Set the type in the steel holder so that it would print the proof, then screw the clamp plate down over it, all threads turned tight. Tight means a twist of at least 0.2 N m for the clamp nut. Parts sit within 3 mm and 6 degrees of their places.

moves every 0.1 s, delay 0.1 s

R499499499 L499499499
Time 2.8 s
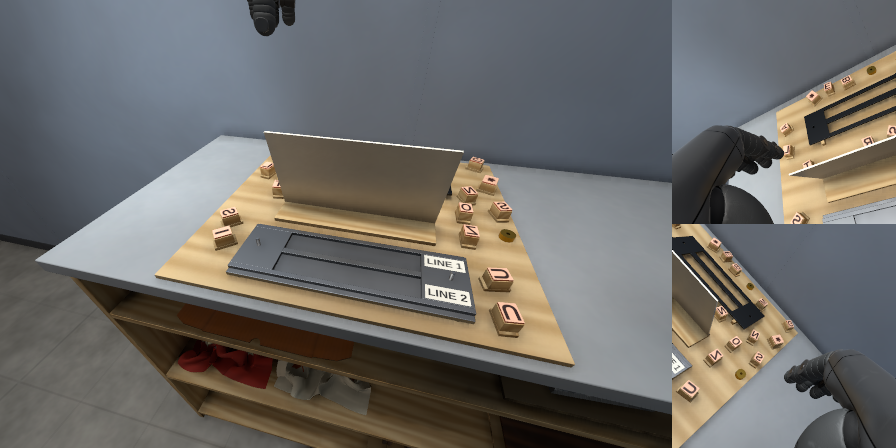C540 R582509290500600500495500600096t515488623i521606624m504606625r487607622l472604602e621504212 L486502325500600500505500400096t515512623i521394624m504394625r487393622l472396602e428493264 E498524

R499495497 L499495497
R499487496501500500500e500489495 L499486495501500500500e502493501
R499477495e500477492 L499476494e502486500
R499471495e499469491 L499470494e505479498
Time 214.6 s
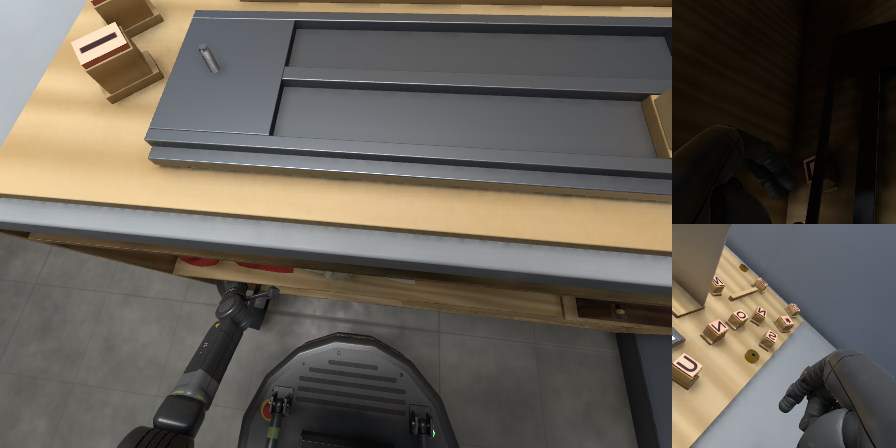C571 R600507265496598520488480597025t515519625i515574625m506543574r490540566l478539560e635534217 L411716275478597498542508410026t515474624i524432625m506433625r490460566l479461559e426617195 E507542

L510503506506486496500e506503511
L510503507506487496500e505503512
L510503506506487495500e505503512
L510503505506486495500e505503512
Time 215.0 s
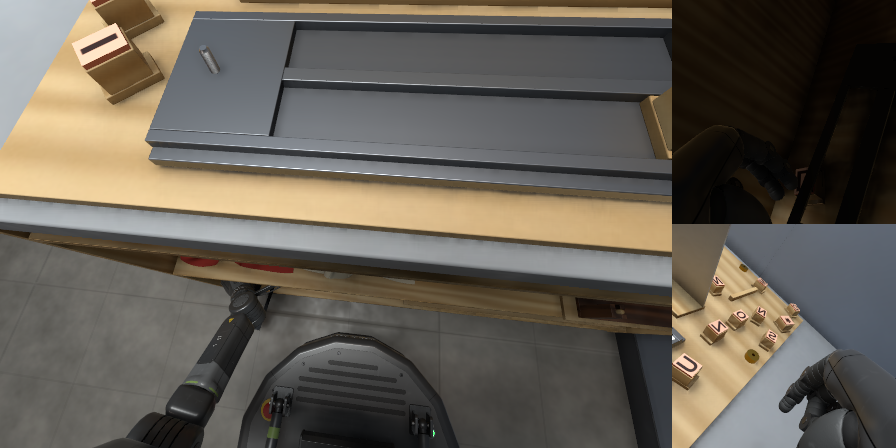C571 R600507265496598520488480597025t515519625i515574625m506543574r490540566l478539560e635534217 L416718278484599504561513422027t515474624i524432625m506433625r490460566l479461559e429619201 E507542

L510503505506486496500e505503513
L509503506507486496500e506503514
L509504506507486495500e510503513
L509503506507486495500
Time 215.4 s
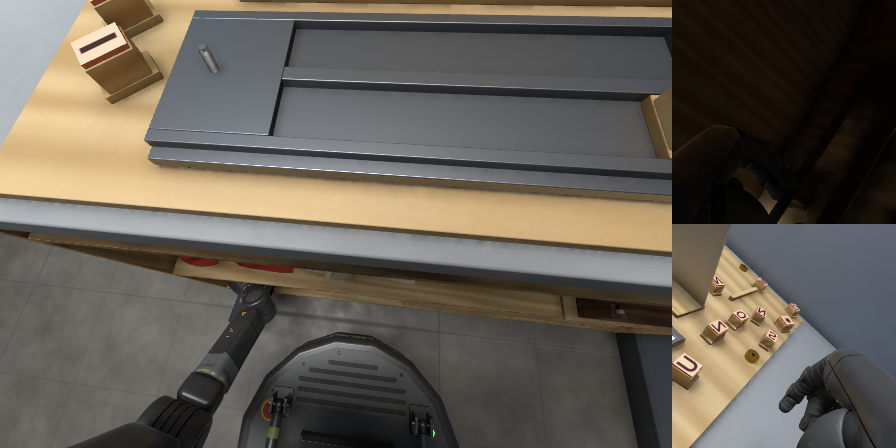C571 R600507265496598520488480597025t515519625i515574625m506543574r490540566l478539560e635534217 L420719280488599511576516437027t515474624i524432625m506433625r490460566l479461559e431620206 E507542

L508503504506486496500
L507503504506486496500
L507504504506486496500
L505503504506488496500
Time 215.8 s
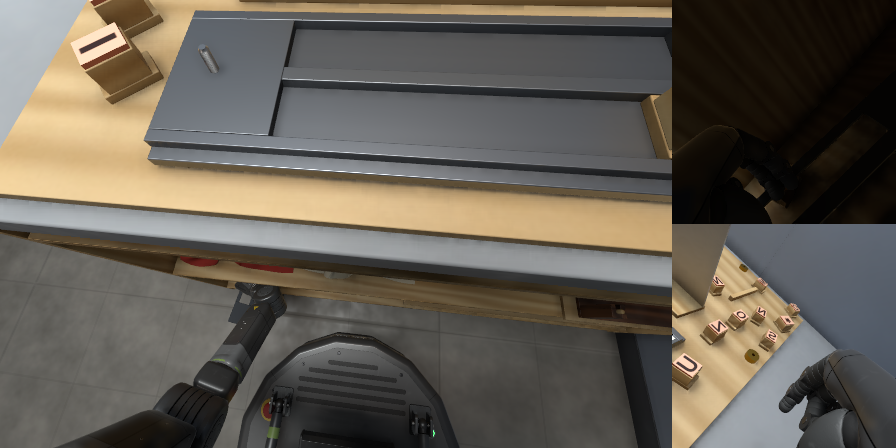C571 R600507265496598520488480597025t515519625i515574625m506543574r490540566l478539560e635534217 L423721282491598517587516453027t515474624i524432625m506433625r490460566l479461559e436621209 E507542

L503502502505490496500
L502502501504491497500
L502501501503492498500
L501500502502494498500
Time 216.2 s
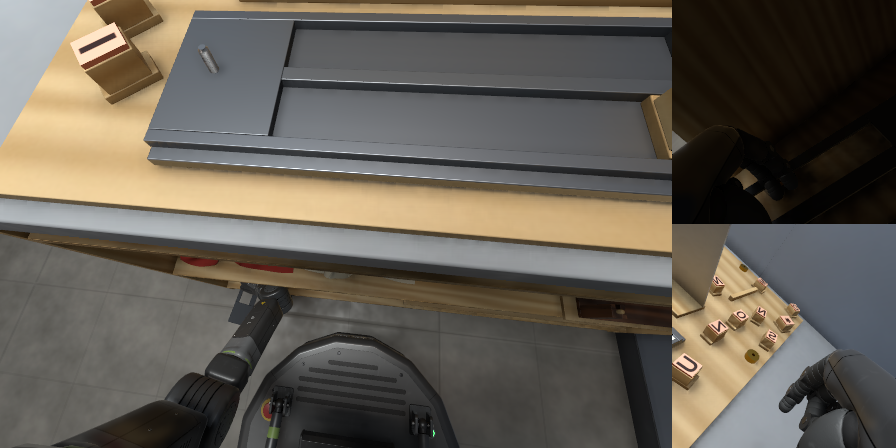C571 R600507265496598520488480597025t515519625i515574625m506543574r490540566l478539560e635534217 L425722284493597523594514470027t515474624i524432625m506433625r490460566l479461559e441621214 E507542

L500501501502496498500
L499504500
L499507500
L499508502
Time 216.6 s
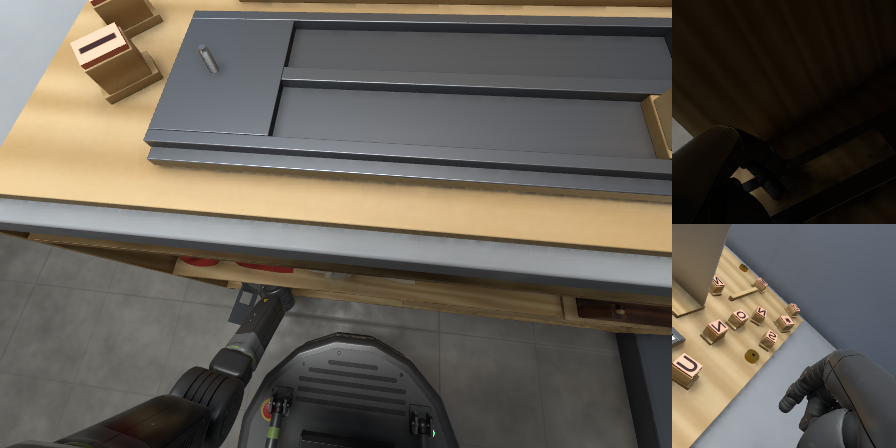C571 R600507265496598520488480597025t515519625i515574625m506543574r490540566l478539560e635534217 L425723284493597525596513475027t515474624i524432625m506433625r490460566l479461559e441621215 E507542

L498508502
L498507501
L498507501m500499500
L499505501
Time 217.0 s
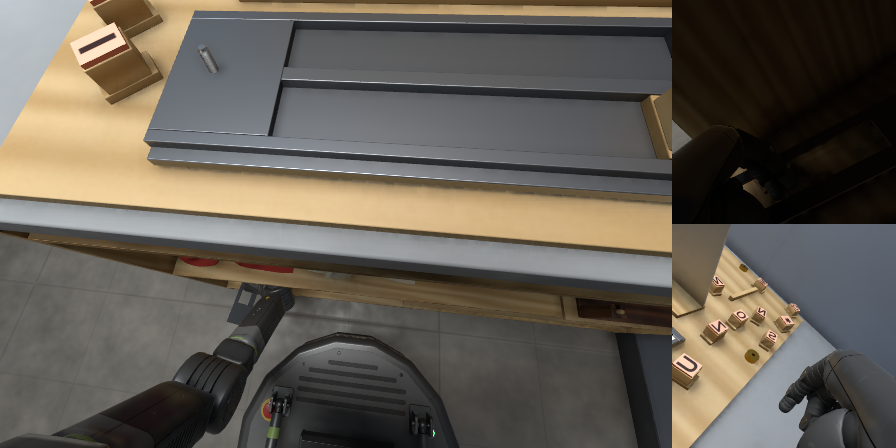C571 R600507265496598520488480597025t515519625i515574625m506543574r490540566l478539560e635534217 L424727285493597525596513475027t515474624i524432625m506433625r490460566l479461559e442621221 E507542

L499503500
L499502500
hold
Lm500498501
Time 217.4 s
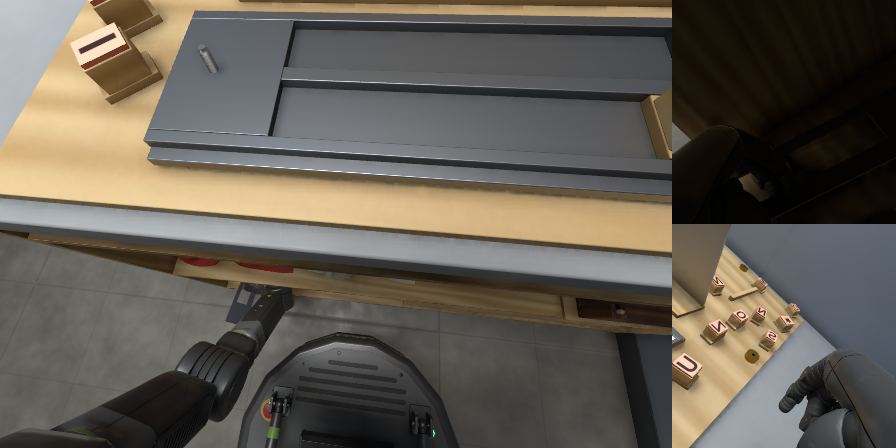C571 R600507265496598520488480597025t515519625i515574625m506543574r490540566l478539560e635534217 L424728285493597525596513475027t515474624i524432625m506433625r490460566l479461559e442620225 E507542

hold
Lt500498500i500503500m500502500
Lt500496500i500505500m500505500
Lt500496500i500500499m500505500
L500500500t500496500i500498500m500505500
